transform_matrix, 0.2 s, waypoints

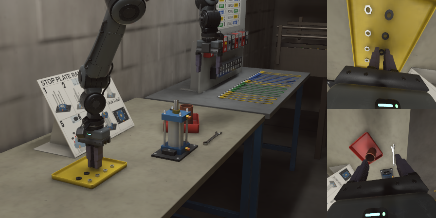R 303 -312 255, 0 0 -100, -100 0 0, 76. L 464 274 24, 0 0 -100, 100 -1 0, 16. Base. Camera -311 1336 564, 43 -86 -26, -89 -45 1
right matrix: 0.003 -1.000 0.000 0.303 -1.000 -0.003 -0.001 -0.312 0.001 0.000 -1.000 0.255; gripper: 0.076
left matrix: 0.005 1.000 -0.001 0.464 1.000 -0.005 0.000 0.274 0.000 -0.001 -1.000 0.024; gripper: 0.016
base: 0.000 0.000 0.000

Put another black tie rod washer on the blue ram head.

right matrix: 0.005 -1.000 0.003 0.304 -1.000 -0.005 -0.002 -0.311 0.002 -0.003 -1.000 0.255
left matrix: 0.002 1.000 0.003 0.459 1.000 -0.002 0.003 0.265 0.003 0.003 -1.000 0.051; gripper: 0.012
